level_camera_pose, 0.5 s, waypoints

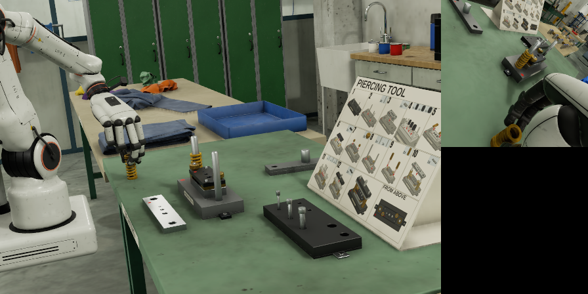R -298 404 1588, 2 100 -2, 67 -3 -74, 25, tips 22 43 177, 34 90 178, 9 89 179, -14 57 93, -31 56 84. Base. Camera 469, -2 24 97, 100 9 0
R426601647502600498567497426025t500500500i500500500m500500500r500500500l500500500 B500500500

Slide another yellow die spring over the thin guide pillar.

R426598647502600498567497426008t501511497i499494498m500493497r500500494l502502494
